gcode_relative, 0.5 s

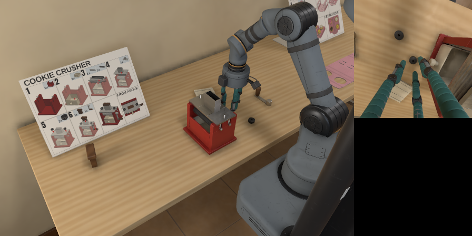R 496 -112 61, 1 0 -100, -87 50 -1, 42. Base. Camera -187 591 872, 62 -40 -67, -55 -83 -1

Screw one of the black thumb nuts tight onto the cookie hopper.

G91 G1 X0.3 Y-0.9 Z-9.2 A0.1 B0.6 C0.0 S42.5
